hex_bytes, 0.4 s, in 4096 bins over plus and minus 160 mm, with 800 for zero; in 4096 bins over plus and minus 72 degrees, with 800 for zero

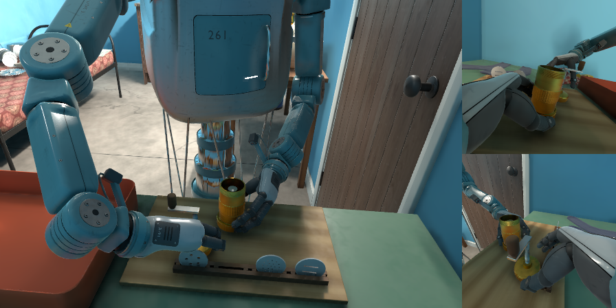R -58 433 423, 11 79 60, 99 -6 -11, 76, tips 15 1 125, 21 92 126, 4 93 125. L 20 462 527, -78 53 -33, -26 21 94, 59, tips 18 -14 125, 21 -91 125, 4 -85 127. Base. Camera 490, 2 51 86, 100 -3 0

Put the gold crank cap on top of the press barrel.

80C8039B27F48057F73518008008008008008008008008008008008008008008008BF800800800800800800800800800800800800
